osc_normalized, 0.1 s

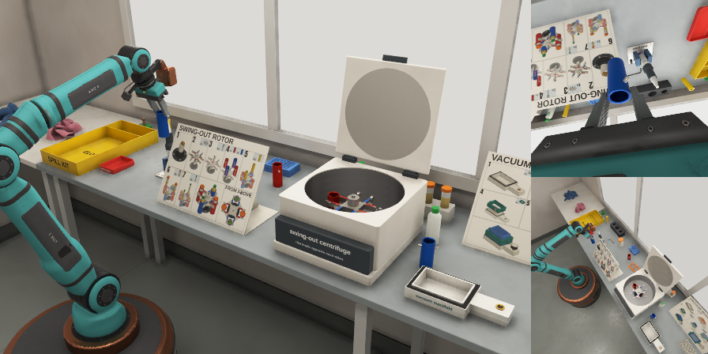R 448 68 1156, 40 9 -91, -20 98 1, 37. Base. Camera -511 -1527 1773, 60 67 -44, 73 -68 -3

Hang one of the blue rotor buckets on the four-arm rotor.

[0.046, -0.147, 0.063, -0.001, 0.002, -0.022, 1.00, 0.000, 0.000, 0.000]
